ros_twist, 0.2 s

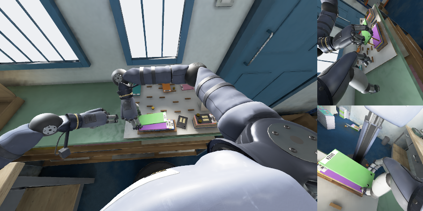R 383 -34 113, -8 -18 -98, -95 31 2, 52, tips 15 12 124, 24 79 125, 7 79 125, -10 43 56, -22 42 51. L 437 119 109, 38 -11 -92, 10 99 -8, 72, tips 15 -3 124, 24 -90 125, 6 -90 126, -10 -40 66, -21 -39 60. Base. Head -23 55. Camera 117 -28 597, 53 -22 -82, -39 -92 0

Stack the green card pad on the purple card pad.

right_twist: {linear: {x: -0.001, y: -0.005, z: -0.013}, angular: {x: 0.10, y: -0.11, z: -0.04}}
right_gripper: {position: 0.037}
right_thumb: {thumb_x: 0.000, thumb_y: 0.000, thumb_z: 0.000}
right_index: {index_x: 0.000, index_y: 0.000, index_z: 0.000}
right_middle: {middle_x: 0.000, middle_y: 0.000, middle_z: 0.000}
right_ring: {ring_x: 0.000, ring_y: 0.000, ring_z: 0.000}
right_little: {little_x: 0.000, little_y: 0.000, little_z: 0.000}
left_twist: {linear: {x: 0.000, y: 0.000, z: 0.000}, angular: {x: 0.00, y: 0.00, z: 0.00}}
left_gripper: {position: 0.072}
left_thumb: {thumb_x: 0.000, thumb_y: 0.000, thumb_z: 0.000}
left_index: {index_x: 0.000, index_y: 0.000, index_z: 0.000}
left_middle: {middle_x: 0.000, middle_y: 0.000, middle_z: 0.000}
left_ring: {ring_x: 0.000, ring_y: 0.000, ring_z: 0.000}
left_little: {little_x: 0.000, little_y: 0.000, little_z: 0.000}
cmd_vel: {linear: {x: 0.000, y: 0.000}, angular: {z: 0.00}}
head: {pan: 0.00, tilt: 0.00}
